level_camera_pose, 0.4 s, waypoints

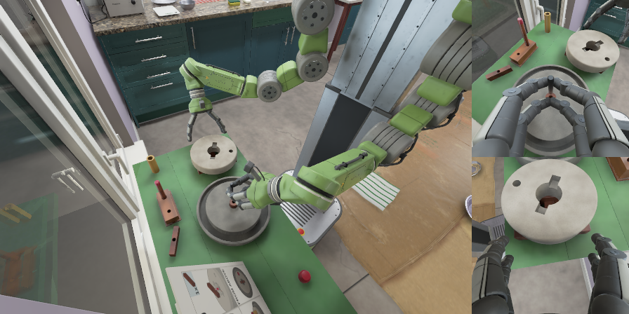R -113 619 651, 20 82 -54, -94 0 -34, 126, tips 18 -74 147, 18 74 147, -18 74 147, -18 -74 147. L 9 535 323, -61 70 38, 53 1 85, 2, tips 18 9 146, 18 -9 147, -18 -4 145, -18 5 145. Base. Camera 672, 1 76 65, 100 -1 0
R472655413520582446406500466126t500500500i500500500m500500500r500500500 L502634331439570538553501585002t500500500i500500500m500500500r500500500 B500500500

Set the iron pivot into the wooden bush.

R472655413520582446406500465126 L504636330441570540556500583000t500470481i500544467m500537470r500462471 B499499500
